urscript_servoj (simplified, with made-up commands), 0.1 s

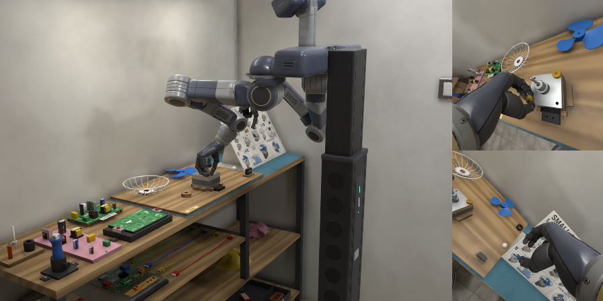R joints 68 41 -60 129 44 -101 13, 406 -236 1042, 0 0 -100, 98 21 0, 29, tips 15 25 124, 24 69 125, 6 69 125, -10 41 66, -21 39 59. L joints 12 88 -122 109 51 -88 141, 405 81 909, 0 0 -100, -84 -54 0, 11, tips 16 -34 124, 24 -60 125, 6 -60 124, -10 -40 60, -21 -40 55. Torso joints 636. Base. Camera -680 1646 1476, 52 -82 -24, -85 -53 -2
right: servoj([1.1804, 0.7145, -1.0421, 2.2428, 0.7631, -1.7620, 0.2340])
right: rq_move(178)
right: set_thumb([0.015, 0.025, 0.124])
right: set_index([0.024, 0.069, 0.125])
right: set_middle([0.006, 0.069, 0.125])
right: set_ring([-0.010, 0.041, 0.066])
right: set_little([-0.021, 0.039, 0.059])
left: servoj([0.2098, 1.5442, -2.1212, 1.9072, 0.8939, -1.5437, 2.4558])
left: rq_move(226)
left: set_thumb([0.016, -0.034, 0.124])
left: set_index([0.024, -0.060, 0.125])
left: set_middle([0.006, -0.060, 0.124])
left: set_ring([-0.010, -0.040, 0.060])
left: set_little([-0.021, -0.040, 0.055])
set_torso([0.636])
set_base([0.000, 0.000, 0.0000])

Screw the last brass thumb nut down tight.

right: servoj([1.1805, 0.7140, -1.0428, 2.2412, 0.7621, -1.7608, 0.2329])
right: set_index([0.024, 0.068, 0.126])
right: set_ring([-0.010, 0.041, 0.065])
right: set_little([-0.022, 0.039, 0.060])
left: servoj([0.3116, 1.6335, -2.2349, 2.0248, 0.6786, -1.2748, 2.2244])
left: rq_move(255)
left: set_thumb([0.017, -0.052, 0.117])
left: set_index([0.022, -0.052, 0.122])
left: set_middle([0.006, -0.053, 0.121])
left: set_ring([-0.010, -0.040, 0.059])
left: set_little([-0.021, -0.040, 0.053])
set_base([0.000, 0.000, -0.0001])
